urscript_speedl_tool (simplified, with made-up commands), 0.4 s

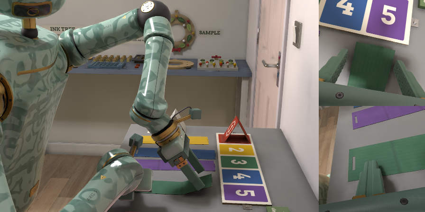R -66 491 961, 6 56 82, 100 1 -7, 0. L 97 471 973, 59 81 -5, -9 1 -100, 79. Base. Camera 1200, 0 29 96, 100 0 0

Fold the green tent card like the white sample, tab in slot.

right: speedl(in_tool([0.000, 0.000, 0.000, 0.00, 0.00, 0.00]), a=5)
right: rq_move(255)
left: speedl(in_tool([0.065, -0.003, 0.001, 0.02, -1.01, -0.08]), a=5)
left: rq_move(71)
set_base([0.000, 0.000, 0.000])
